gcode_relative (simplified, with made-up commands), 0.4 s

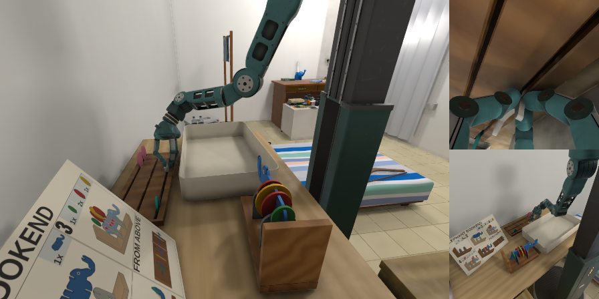R 499 19 35, -8 44 -89, -98 -20 -1, 2, tips 0 -13 152, 7 4 150, -6 4 150. Base. Camera 230 681 404, 8 -90 -42, -100 -7 -2

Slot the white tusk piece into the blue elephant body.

G91 G1 X0.5 Y0.3 Z5.8 A0.0 B0.0 C0.0 S0.0
M100 (index) 0.1 -1.0 0.1
M100 (middle) -1.1 -1.0 0.1
